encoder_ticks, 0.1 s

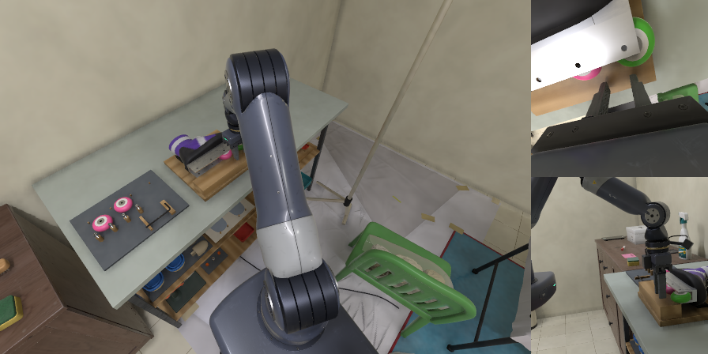R joints 17 53 70 1 57 -29, 569 -139 78, 1 -1 -100, 19 -98 1, 36. Torso joints 511. Base. Camera -5 143 720, 52 -36 -78, -55 -83 1
2244,2649,2844,2057,2701,1720,36,511,0,0,2048

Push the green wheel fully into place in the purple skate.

2292,2681,2782,2056,2731,1719,36,511,0,0,2048
